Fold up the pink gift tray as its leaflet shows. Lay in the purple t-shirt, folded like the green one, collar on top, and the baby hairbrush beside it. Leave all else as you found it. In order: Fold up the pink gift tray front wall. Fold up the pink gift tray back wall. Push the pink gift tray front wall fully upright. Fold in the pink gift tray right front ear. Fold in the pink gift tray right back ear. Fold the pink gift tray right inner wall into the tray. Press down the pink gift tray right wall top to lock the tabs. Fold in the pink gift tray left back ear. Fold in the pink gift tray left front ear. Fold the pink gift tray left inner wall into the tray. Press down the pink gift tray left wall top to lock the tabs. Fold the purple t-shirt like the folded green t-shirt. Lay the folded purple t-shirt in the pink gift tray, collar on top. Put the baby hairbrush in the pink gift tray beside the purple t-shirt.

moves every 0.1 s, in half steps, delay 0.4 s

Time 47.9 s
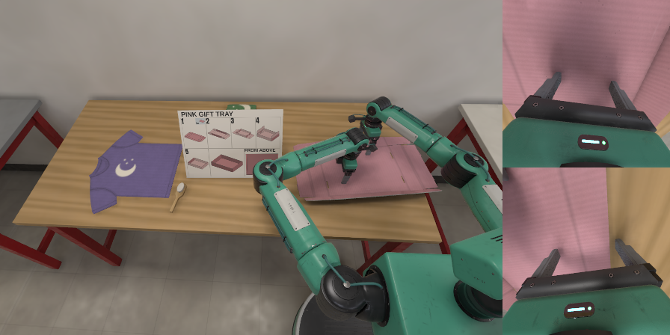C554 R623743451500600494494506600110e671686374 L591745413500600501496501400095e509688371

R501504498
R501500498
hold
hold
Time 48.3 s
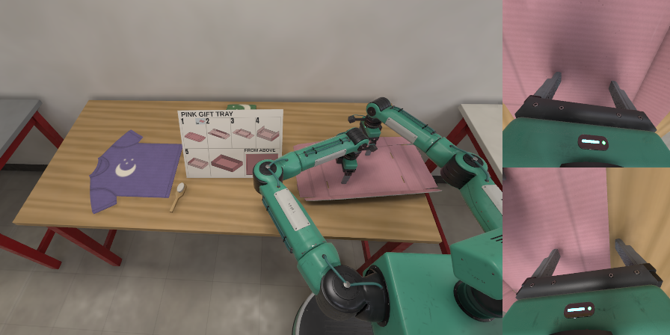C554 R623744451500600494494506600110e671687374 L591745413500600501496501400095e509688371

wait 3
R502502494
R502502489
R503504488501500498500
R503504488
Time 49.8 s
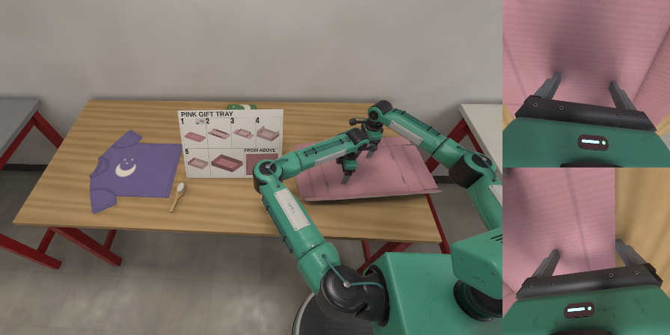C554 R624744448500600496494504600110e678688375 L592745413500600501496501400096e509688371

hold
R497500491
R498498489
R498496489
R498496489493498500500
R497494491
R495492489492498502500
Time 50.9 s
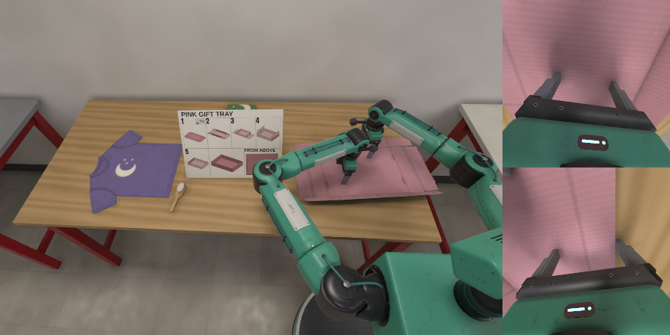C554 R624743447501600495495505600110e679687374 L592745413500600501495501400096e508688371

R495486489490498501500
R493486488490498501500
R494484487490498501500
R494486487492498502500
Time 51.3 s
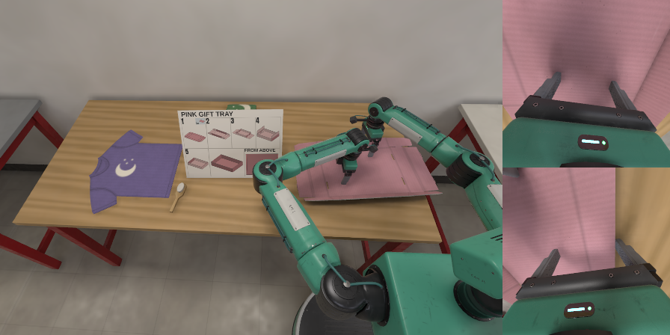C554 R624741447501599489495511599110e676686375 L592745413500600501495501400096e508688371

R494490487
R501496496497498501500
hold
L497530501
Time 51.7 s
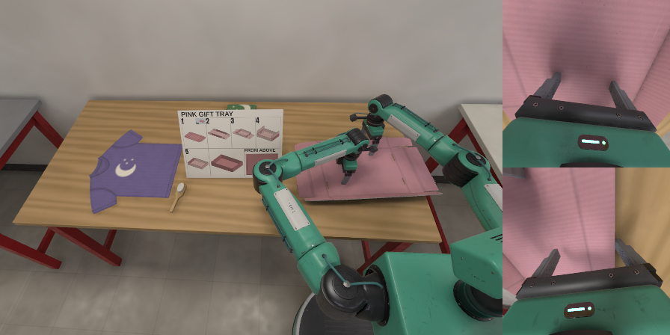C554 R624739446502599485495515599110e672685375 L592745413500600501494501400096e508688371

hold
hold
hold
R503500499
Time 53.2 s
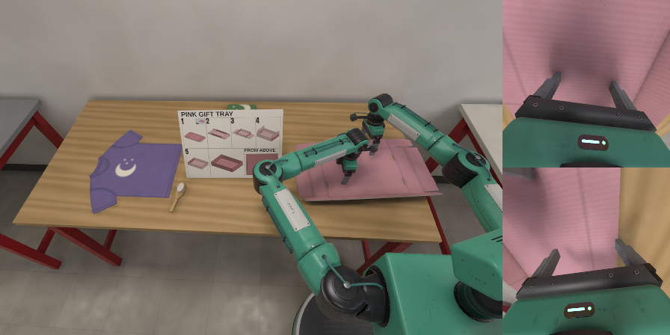C554 R624738445501598483494517598110e671685375 L592745413500600501494501400096e509688371

R486508510509504501500
R483510511512504500500
R482512510510502499500
R480514508509500501500
R482516510509500501500
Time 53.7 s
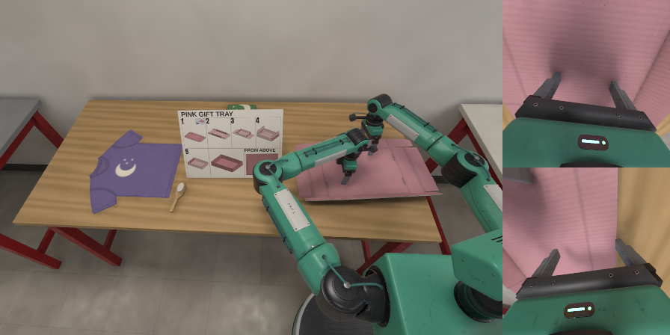C554 R622739446501599485495515599110e670685375 L592745413500600501494501400096e509688371

R487518506
R490516501503500499500
R497514498
hold
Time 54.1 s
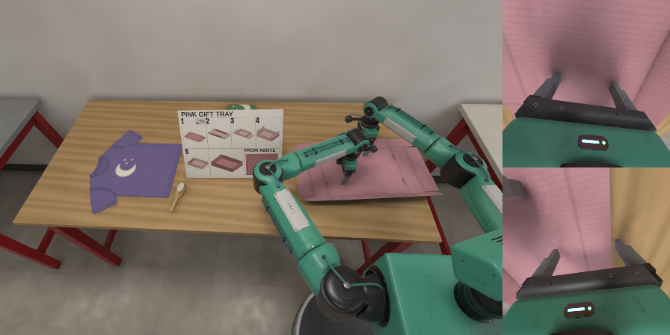C554 R618741448500600493496507600110e670686374 L592745413500600501494501400096e509688371

hold
R501504496
R501504491
R502504489
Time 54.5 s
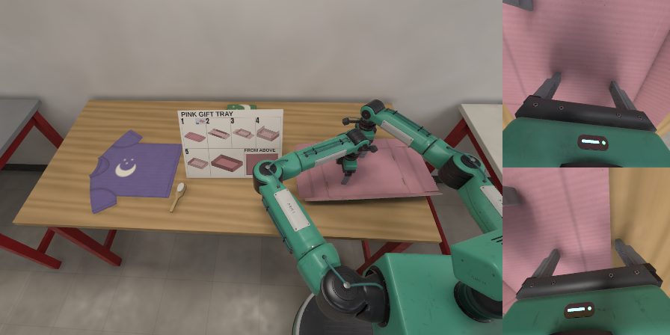C554 R617744448500600495496505600110e669688374 L592745413500600501494501400096e509688371

R503504488
R502504489
R500504488
R501504491497500501500
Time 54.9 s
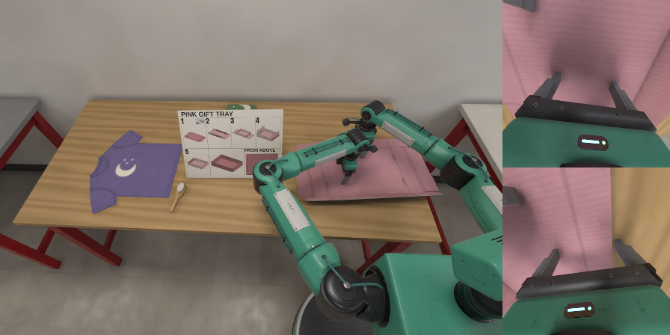C554 R617744447500600496496504600110e670688374 L592745413500600501494501400096e509688371

hold
hold
R501502491
R499500490
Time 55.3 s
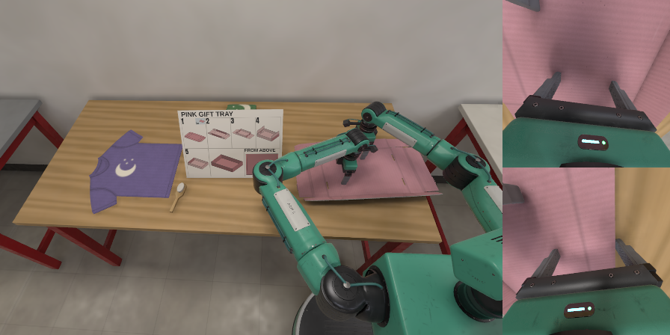C554 R617744446500600496496504600110e673688374 L592745413500600501494501400096e509688371

R499496490493500500500
R500494488490500501500
R500490488490500501500
R499490490488500500500
R498490489488500500500
R498490489488500500500
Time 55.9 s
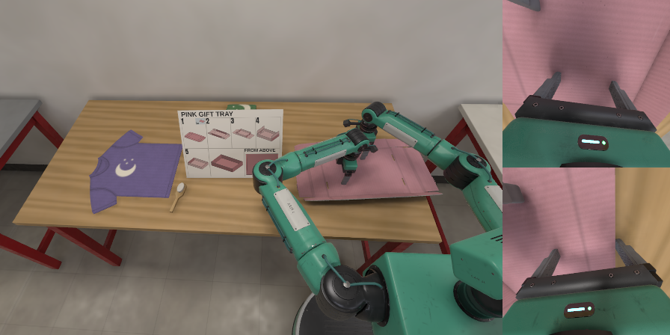C554 R617744446500600496496504600110e674688374 L592745413500600501494501400096e508688371

R498490489
R498490489491500499500
L498536503
hold
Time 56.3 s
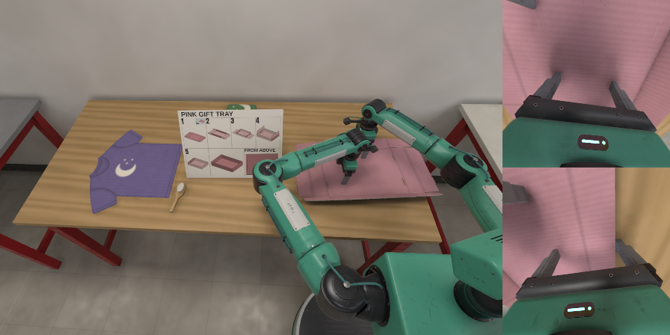C554 R617742446500600491497509600110e671687374 L592745413500600501494501400096e508688371

hold
R499494487493498500500
R499488487492498502500
R497484486490500501500
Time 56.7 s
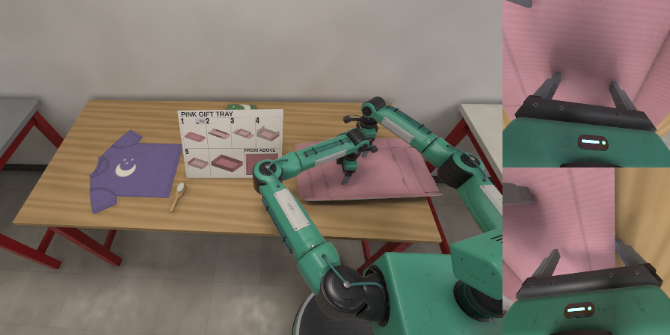C554 R617740446501599488497512599110e668686374 L592745413500600501494501400096e508688371

R497482486490500501500
R497480483490498501500
R498480482490498501500
R503482488491500499500
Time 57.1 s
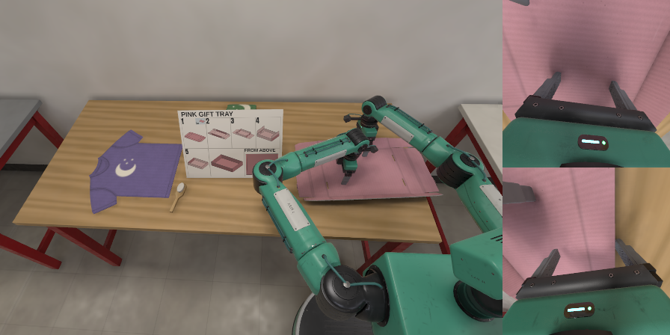C554 R617739446500599486497514599110e667686374 L592745413500600501494501400096e508688371

R501484491490500501500
R502484489490500501500
R503486488490500501500
R506488487491500499500
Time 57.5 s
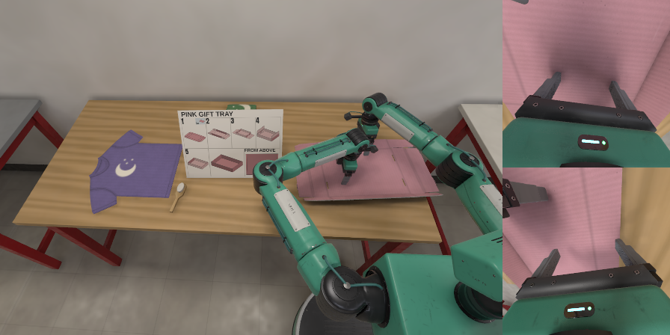C554 R617735443501598481496519598110e665684374 L592745413500600501494501400096e509688371

R509492487e512492503
R513496484
R517498482
R517502482502500501500
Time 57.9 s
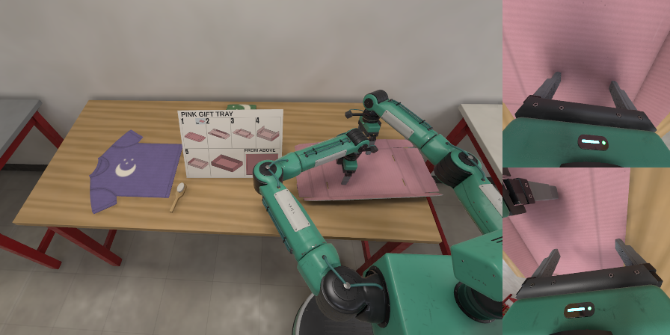C554 R617732440501597474496526596110e663683374 L592745413500600501494501400096e509688371

R518506480506500502500
R518510480510500499500
R517510482512500500500
R508506488
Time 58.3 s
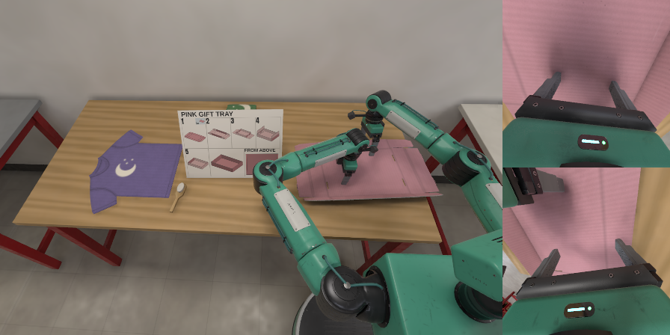C554 R620730437501596473496527596110e670682375 L592745413500600501494501400096e509688371

R503502495
R500502500500500500500
hold
hold
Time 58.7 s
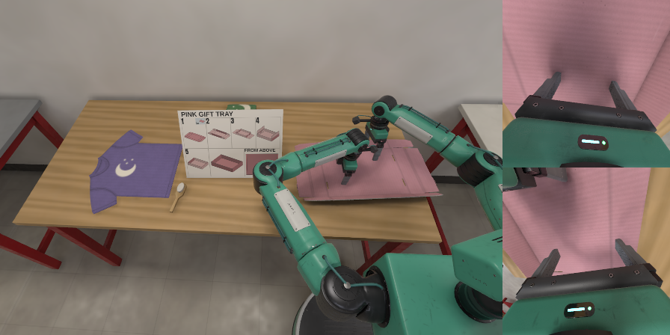C554 R623732433501598481496519598110e683684374 L592745413500600501494501400096e509688371

R513490506 L496530502502494501500
R528480509 L498520503502490501500
R546470514497502501500 L498508503502486501500
R558464514 L501494503502484501500
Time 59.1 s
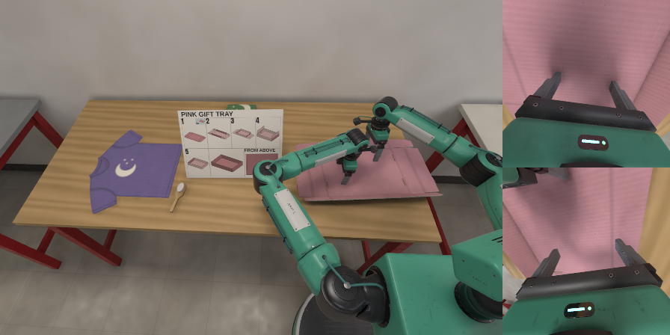C554 R623732432501598481496519598110e685685374 L592745413500600501494501400096e509688371

R567466515 L506486502502484501500
R571474516498500499500 L514480500502488501500
R574486515494500498500e514484497 L526484500e513496506
R576496516491500499500 L534492503500498500500e530496513
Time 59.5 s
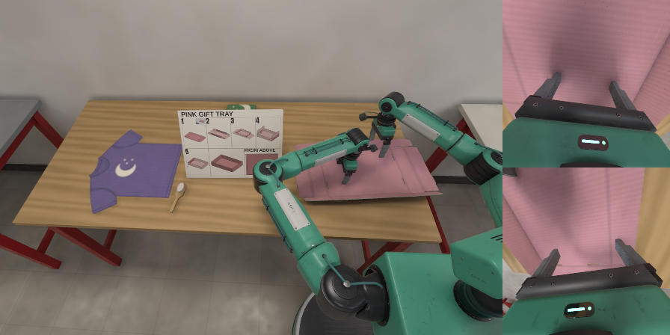C554 R630728435500598480497520598110e688683374 L592745413500600501498501400096e509688371

R576502516490500501500 L537498503
R577504515490500501500 L537498503
R575504513488500500500 L537498503
R575506513489500498500 L537500503
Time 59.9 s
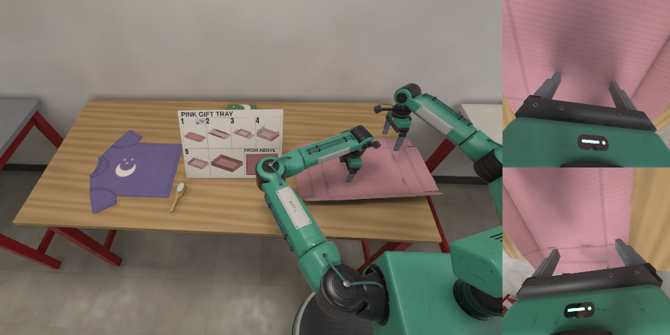C554 R645723439501597477497523597110e694679373 L595742414500600502505502400096e511686373

R573510512491500499500 L537504503
R571514513491500499500 L535504501
R558514510493500500500 L528504502
R538510504496500499500 L519502500
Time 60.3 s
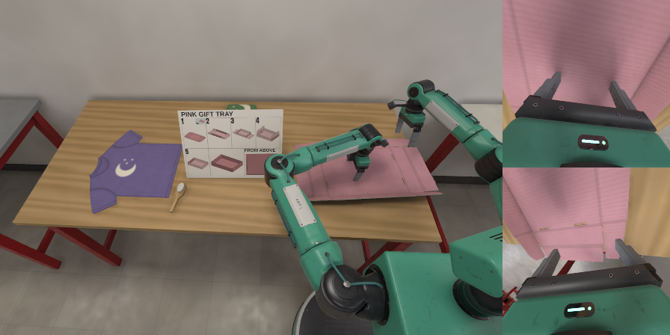C554 R661724443500595468497532595110e694679373 L603742415499600501505501400096e518686375

R520504499 L508500498
hold
L499500497
hold
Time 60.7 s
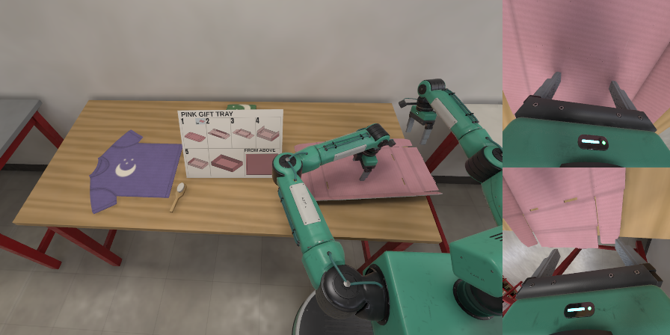C554 R675727447500593463497537593110e687679374 L610743416499600501505501400096e525687377

hold
hold
L501504496
L502516494500502500500
